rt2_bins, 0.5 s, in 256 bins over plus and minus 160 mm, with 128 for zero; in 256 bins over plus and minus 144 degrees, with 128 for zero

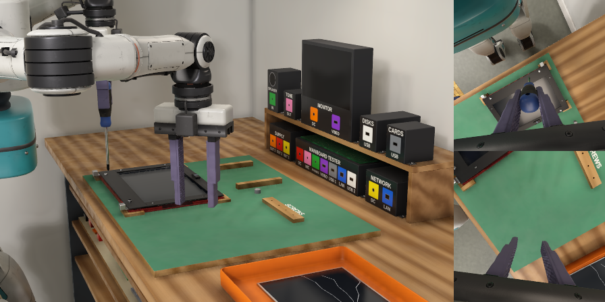R 395 -332 99, 0 0 -100, 82 -57 0, 50. L 294 71 208, 0 1 -100, 27 96 1, 31. Base. Camera 112 -1463 489, 28 93 -25, 96 -29 -2

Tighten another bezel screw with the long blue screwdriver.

0 128 128 128 128 128 128 156 131 88 132 128 128 184 254 128 128 128
